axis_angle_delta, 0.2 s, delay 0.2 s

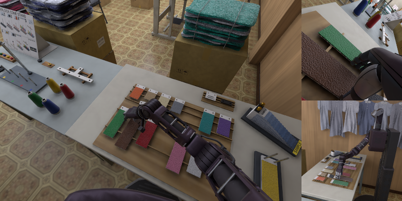R 400 185 814, 0 0 -100, 19 98 0, 77, tips 13 -6 105, 18 84 106, 3 84 105, -11 84 103, -23 83 88. Base. Head 15 54. Camera 121 19 1437, 56 15 -81, 26 -96 0

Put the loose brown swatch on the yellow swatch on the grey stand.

position: -0.1 0.0 -1.3; gripper: 5.5; thumb: 0.0 1.1 0.0; index: 0.0 -1.1 0.0; middle: 0.0 -1.1 0.0; ring: 0.0 -1.1 0.0; little: 0.0 -1.0 0.4
base: 0.0 0.0 0.0
